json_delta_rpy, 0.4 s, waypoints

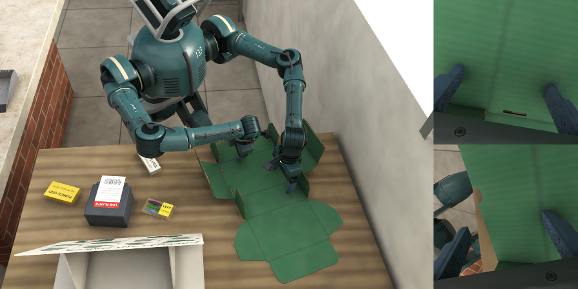R 382 28 35, -40 12 -91, 87 -26 -42, 86. L 577 78 15, 0 0 -100, -95 30 0, 97. Base. Camera 996 -550 1061, -50 40 -77, 61 79 2

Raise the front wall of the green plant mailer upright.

{"right": {"position": {"x": -8.5, "y": 3.3, "z": -9.4}, "rotation": {"roll": -6.9, "pitch": -22.2, "yaw": 0.6}, "grip": 0.85}, "left": {"position": {"x": -1.0, "y": 0.2, "z": -12.0}, "rotation": {"roll": 0.0, "pitch": 0.3, "yaw": -0.2}, "grip": 0.89}, "base": {"forward": -0.6, "left": 0.2, "turn_left": 0.0}}
